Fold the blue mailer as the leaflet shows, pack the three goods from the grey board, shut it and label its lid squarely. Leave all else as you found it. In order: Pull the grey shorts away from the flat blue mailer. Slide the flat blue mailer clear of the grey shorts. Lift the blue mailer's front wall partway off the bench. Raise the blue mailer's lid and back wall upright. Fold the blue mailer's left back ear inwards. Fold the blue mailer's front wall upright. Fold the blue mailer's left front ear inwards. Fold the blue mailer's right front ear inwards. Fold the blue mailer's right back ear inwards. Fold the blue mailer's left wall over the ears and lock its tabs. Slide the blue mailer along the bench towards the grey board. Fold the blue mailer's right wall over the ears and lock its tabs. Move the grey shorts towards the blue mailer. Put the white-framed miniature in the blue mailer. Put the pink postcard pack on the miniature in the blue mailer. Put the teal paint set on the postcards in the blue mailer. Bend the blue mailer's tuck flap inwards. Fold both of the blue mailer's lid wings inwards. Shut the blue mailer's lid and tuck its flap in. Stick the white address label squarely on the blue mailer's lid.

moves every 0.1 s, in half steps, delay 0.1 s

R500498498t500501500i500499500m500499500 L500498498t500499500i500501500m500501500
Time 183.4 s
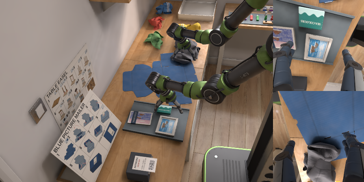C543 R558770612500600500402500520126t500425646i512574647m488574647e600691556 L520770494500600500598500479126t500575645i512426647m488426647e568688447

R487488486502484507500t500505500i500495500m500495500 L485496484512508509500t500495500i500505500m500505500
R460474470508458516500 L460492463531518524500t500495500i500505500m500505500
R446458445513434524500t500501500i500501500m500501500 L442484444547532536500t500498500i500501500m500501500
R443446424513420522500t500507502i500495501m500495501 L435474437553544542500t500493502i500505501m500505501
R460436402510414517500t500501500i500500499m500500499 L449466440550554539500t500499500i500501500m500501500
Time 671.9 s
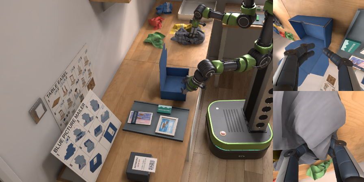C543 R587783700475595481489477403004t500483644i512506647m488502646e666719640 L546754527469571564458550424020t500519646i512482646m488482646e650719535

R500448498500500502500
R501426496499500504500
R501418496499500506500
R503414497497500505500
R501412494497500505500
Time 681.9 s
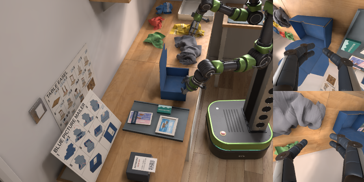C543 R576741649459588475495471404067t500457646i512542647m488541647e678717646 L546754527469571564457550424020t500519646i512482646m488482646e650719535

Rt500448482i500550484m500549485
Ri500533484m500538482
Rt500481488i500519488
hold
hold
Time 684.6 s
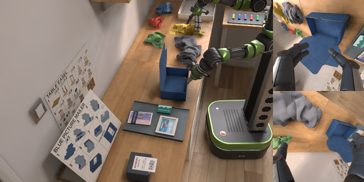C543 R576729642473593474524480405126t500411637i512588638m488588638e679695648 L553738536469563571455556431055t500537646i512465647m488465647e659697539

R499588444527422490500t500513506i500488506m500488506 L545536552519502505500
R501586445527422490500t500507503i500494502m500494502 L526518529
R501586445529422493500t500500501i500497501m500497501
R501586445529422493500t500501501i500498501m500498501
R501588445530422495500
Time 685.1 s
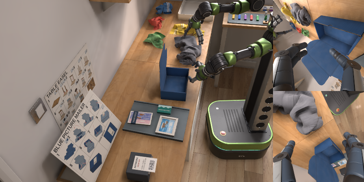C543 R576748631493598484570494429126t500425645i512574646m488573646e675695651 L561745546468553579452563438059t500538646i512462647m488462646e668695542

R503582447528426495500m500499500
R503560462519448497500
hold
R503510495502490500500
hold
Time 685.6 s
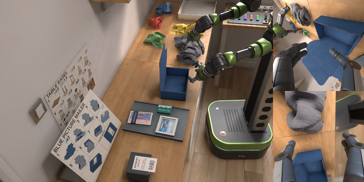C543 R576762623501600500594500466126t500426646i512572647m488572647e671696651 L561745546468553579452563439059t500538646i512462647m488462646e669695542

hold
hold
B500502500
B502506500
B504514500
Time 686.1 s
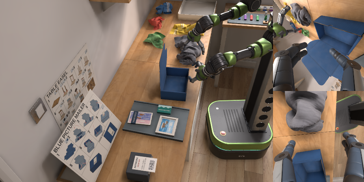C543 R576763622500600500594500467126t500426646i512572647m488572646e671696651 L561745546468553579452563439059t500538646i512462647m488462646e668695542

B507522501
B508529501
B511536501
B512543501
B514549501
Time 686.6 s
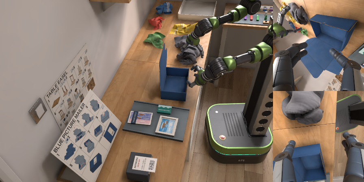C543 R572763611500600499594500467126t500426646i512572647m488572646e667696640 L557745534468553579452563438059t500538646i512462647m488462646e664695530

B515553501
B517558502
B518562502
B519566502
B520568501
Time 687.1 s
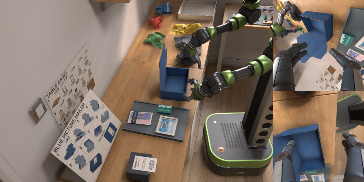C543 R562763582500600499595500468126t500426646i512572647m488572646e656696612 L548744506467553578453563438059t500538646i512462647m488462646e655695502

B520570502
B521571502
B521571502
B520569501
B519567502
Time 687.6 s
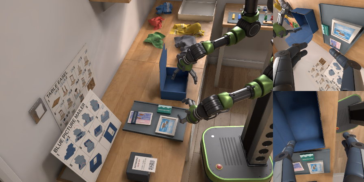C543 R549763546500600500595500468126t500426646i512572647m488572646e643696576 L535745469467553578453563438059t500538646i512462647m488462646e642695466

B519565502
B518562502
B517558501
B515553501
B514548501
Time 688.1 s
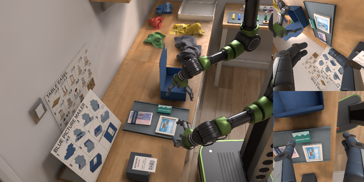C543 R538763512500600500595500469126t500426646i512572647m488572646e632696543 L524745435467553578453563438059t500538646i512462647m488462646e632695434

B512542501
B510536501
B508528501
B506521501
B504513500
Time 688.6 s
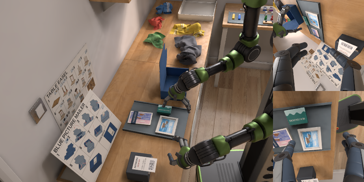C543 R531763492500600500595500469126t500426646i512572647m488572646e625696523 L518745415466553578454563438059t500538646i512462647m488462646e625695413

B502506500
hold
hold
hold
hold
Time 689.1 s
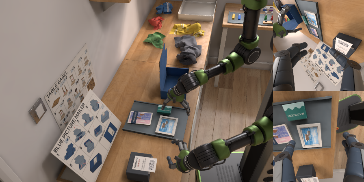C543 R530763488500600500595500469126t500426646i512572647m488572646e624696519 L517745411466553578454563437059t500538646i512462647m488462646e624695410

hold
R476514488
R452530478
R429542470
R427542470
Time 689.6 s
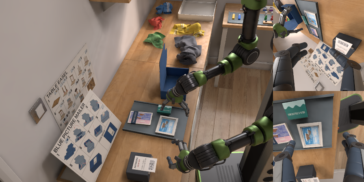C543 R527765487500600500595500469126t500426646i512572647m488572646e621697518 L517745411466553578454563437059t500538646i512462647m488462646e624695410

R446530476
R472516487
hold
hold
hold
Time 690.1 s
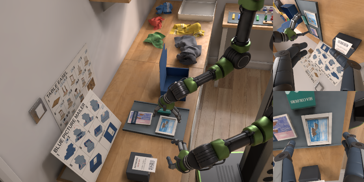C543 R516771482501600500595499469126t500426646i512572647m488572646e610697513 L516745411466553578454563437059t500538646i512462647m488462646e624695410

hold
R502530500
R501560502
R503576503
R503572503
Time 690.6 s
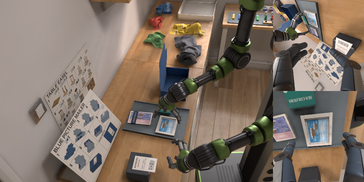C543 R517774483500600500595500469126t500426646i512572647m488572646e609697512 L516745411466553578454563437059t500538646i512462647m488462646e624695410

R504556501
R504544501
R502536500
R502532500
R502522500
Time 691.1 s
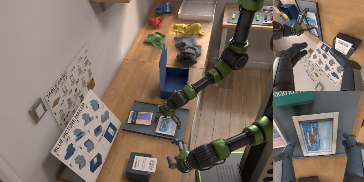C543 R517786483500600500595500469126t500426646i512572647m488572646e606697511 L517745411466553578454563437059t500538646i512462647m488462646e624695410

hold
hold
hold
hold
Rt500508500i500492500m500491500
R502500500t500511500i500489500m500488500
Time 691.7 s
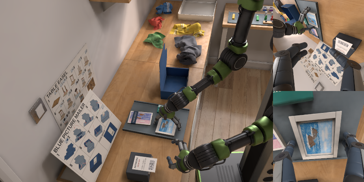C543 R517789483500600500595500469126t500427646i512572647m488572647e605697510 L517745411466553578454563437059t500538646i512462647m488462646e624695410

Rt500511500i500489500m500488500
Rt500508499i500497499m500496500
Rt500499500i500501500
Rt500505501i500496501m500494501
Rt500512503i500489502m500488502
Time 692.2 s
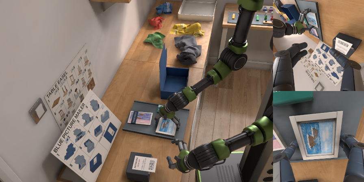C543 R517789483500600500595500469109t500436645i512563647m488562646e605697510 L516745411466553578454563437059t500538646i512462647m488462646e624695410

Rt500518502i500486502m500485502
Rm500485502
Rt500518501i500487501m500484501
hold
Rt500517502
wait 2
R502482500
R501462502502502500500
R508436508502516500500
R514422518500534500500
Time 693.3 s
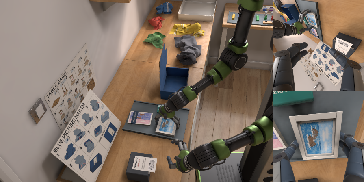C543 R517787483500600500595500469105t500438646i512560647m488560647e606697511 L516745411466553578454563437059t500538646i512462647m488462646e624695410

R522424528500558500500
R530436536500576500500
R533446541500586500500
R535452544500592500500
R534462546502592499500
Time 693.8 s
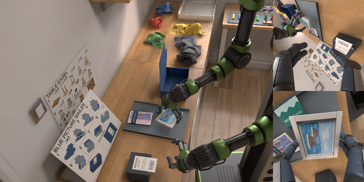C543 R521774488500600500577500436105t500438646i512560647m488560647e610697513 L517745411466553578454563437059t500538646i512462647m488462646e624695410

R534472546502592499500
R534482546502592499500
R535488544500592498500
R535492544500592498500
R535494550500588498500
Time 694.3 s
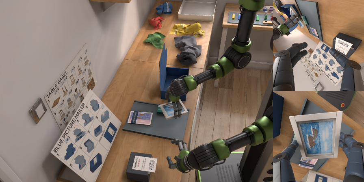C543 R528768497500600500522500403105t500438646i512560647m488560647e610697513 L516745411466553578454563437059t500538646i512462647m488462646e624695410

R533496574502570499500
R534496605502546500500
R533498634
R535500651500510500500
R535500659
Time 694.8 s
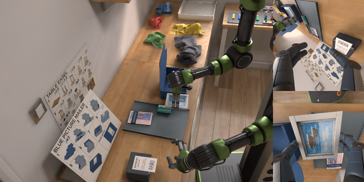C543 R534767513500600500477500403105t500438646i512560647m488560647e614697514 L516745411466553578454563437059t500538646i512462647m488462646e624695410

R532502660
R522504660
R510506661
R497508662
R488510656
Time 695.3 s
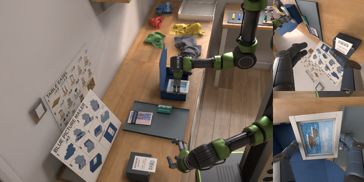C543 R540768545500600498476498403105t500438646i512560647m488560647e618697512 L517745411466553578454563437059t500538646i512462647m488462646e624695410

R488508615
R494504565
hold
hold
hold
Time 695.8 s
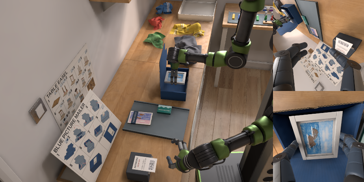C543 R538770566500600499476499403105t500438646i512560647m488560647e610697513 L516745411466553578454563437059t500538646i512462647m488462646e624695410

R500498500502498500500
R500498500
hold
R500516500
R496548501
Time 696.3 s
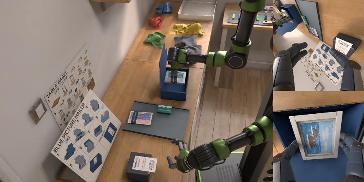C543 R538770567500600500477500403105t500438646i512560647m488560647e610697513 L516745411466553578454563437059t500538646i512462647m488462646e624695410

R496576501
R496588501
R498580500
R500566498
R502548499
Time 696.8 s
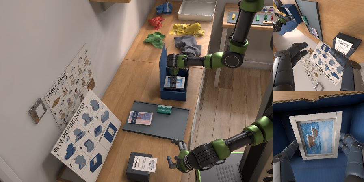C543 R537783567501600500477500403105t500438646i512560647m488560647e606697516 L516745411466553578454563437059t500538646i512462647m488462646e624695410

R504534499
R502522500
hold
hold
hold
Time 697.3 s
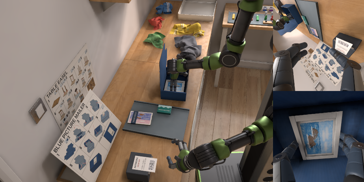C543 R537791567500600500477500403105t500438646i512560647m488560647e603697517 L517745411466553578454563437059t500538646i512462647m488462646e624695410

hold
Rt500509502i500494501m500492501
Rt500501500i500500501m500500501
Rt500499500i500502500m500502500
Rt500497500i500502500m500502500
Rt500496500i500503500m500503500
Rt500493500i500507500m500508500
Rt500486498i500515497m500515498
Rt500480492i500521491m500521492
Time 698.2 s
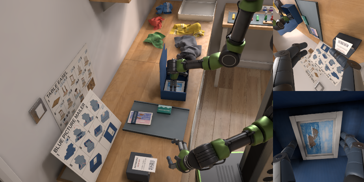C543 R537791567500600500477500403121t500430645i512568647m488568647e603697517 L516745411466553578454563437059t500538646i512462647m488462646e624695410

Ri500516492
hold
Ri500504498
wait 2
R502498499
R502490499
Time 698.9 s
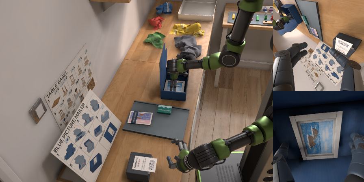C543 R537791567500600500477500403126t500412637i512587639m488587639e603697517 L516745411466553578454563437059t500538646i512462647m488462646e624695410

R502476499
R502452500
R502424500
R507402489
R514390470
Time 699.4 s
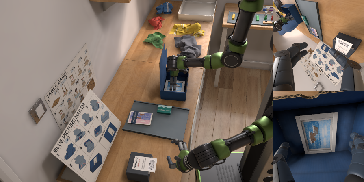C543 R537783567500600500477500403126t500412637i512587639m488587639e606697516 L516745411466553578454563437059t500538646i512462647m488462646e624695410

R520404437
R521436398
R516468368
R504488351
R493494346
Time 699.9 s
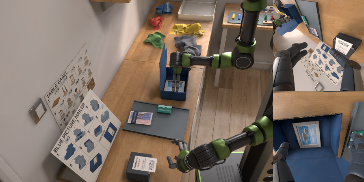C543 R540768550500600501477501403126t500412637i512587639m488587639e617697511 L517745411466553578454563437059t500538646i512462647m488462646e624695410

R483498343
R477498344
R473500343
R469500352496494499500
R458500368498484500500
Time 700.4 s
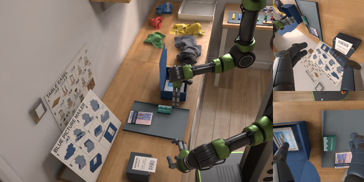C543 R535767519500600501477501403126t500412637i512587639m488587639e616697514 L516745411466553578454563437059t500538646i512462647m488462646e624695410

R442500399498466500500
R423502438498444500500
R409502469498426500500
R400504488498416500500
R397504493498412501500
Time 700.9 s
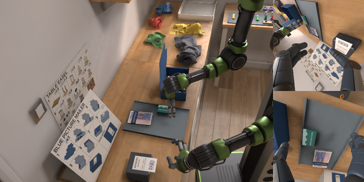C543 R521768503501600501509501400126t500412637i512587639m488587639e604697511 L516745411466553578454563437059t500538646i512462647m488462646e624695410

R396506495500410502500
R396514495500410502500
R396526495500412502500
R394526494500412502500
R394516496499412504500
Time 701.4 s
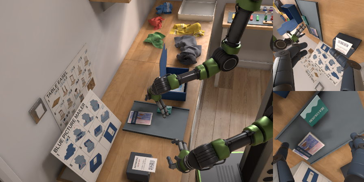C543 R500771502501600500565499424126t500412637i512587639m488587639e594696509 L517745411466553578454563437059t500538646i512462647m488462646e624695410

R396500497499412504500
R396492497499412504500
R414488497499426504500
R445490499499452504500
R475494500
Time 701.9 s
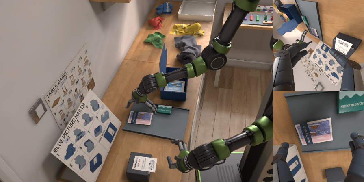C543 R479771501501600501596499473126t500412637i512587639m488587639e579692508 L516745411466553578454563437059t500538646i512462647m488462646e624695410

hold
hold
hold
R502530500
R502558500
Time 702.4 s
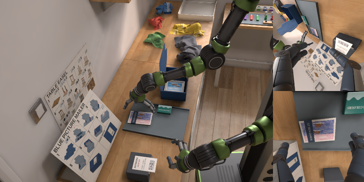C543 R478771501500600500598500479126t500412637i512587639m488587639e577691509 L517745411466553578454563437059t500538646i512462647m488462646e624695410

R504576501
R504572501
R504556501
R504544501
R502536500
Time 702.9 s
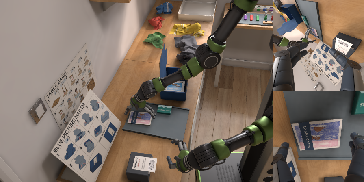C543 R478785501500600500598500479126t500412637i512587639m488587639e571688508 L516745411466553578454563437059t500538646i512462647m488462646e624695410

R502532500
R502522500
hold
hold
hold
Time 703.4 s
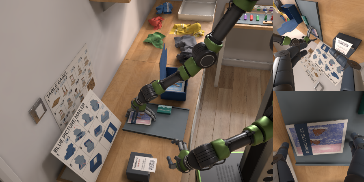C543 R478790501500600500598500479126t500412637i512587639m488587639e567686507 L516745411466553578454563437059t500538646i512462647m488462646e624695410

hold
Rt500507505i500491506m500491506
Rt500511507i500487508m500488508
Rt500511507i500487507m500488507
Rt500502501i500497501m500497501
Rt500506502i500495501m500495501
Rt500513504i500490503m500491503
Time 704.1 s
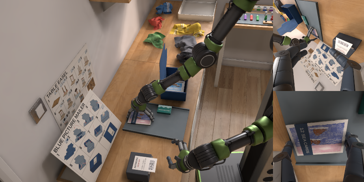C543 R478790501500600500598500479126t500421643i512577645m488577645e567686507 L516745411466553578454563437059t500538646i512462647m488462646e624695410

Rt500517506i500487505m500488505
Rm500488504
Rt500519507i500483505m500483505
Rt500520507i500482505
Rt500522507i500481505m500482505
Rt500521507i500483505m500483505
Rt500522507i500482505
hold
R502498500t500523507
R502486500
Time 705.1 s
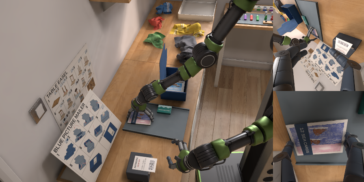C543 R478790501499600500598501479126t500423644i512574646m488574646e567686507 L517745411466553578454563437059t500538646i512462647m488462646e624695410

R504468501500502500500
R516442502500514500500
R536422503500530500500
R565422502500552500500
R588434503500568500500
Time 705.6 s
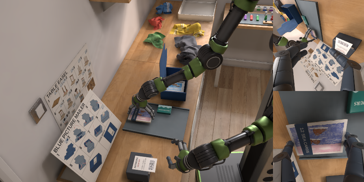C543 R481781501500600500595501470126t500423644i512574646m488574646e575690508 L516745411466553578454563437059t500538646i512462647m488462646e624695410

R600448504500580498500
R604454505500586498500
R603458507500588498500
R603464507500588500500
R605474507500588500500
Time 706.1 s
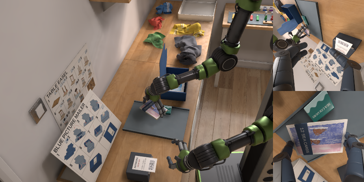C543 R501770502500600500565500424126t500423644i512574646m488574646e593695509 L516745411466553578454563437059t500538646i512462647m488462646e624695410

R606484506500588498500
R606492506500588498500
R606494506500588498500
R605496507500586498500
R599496516501582496500
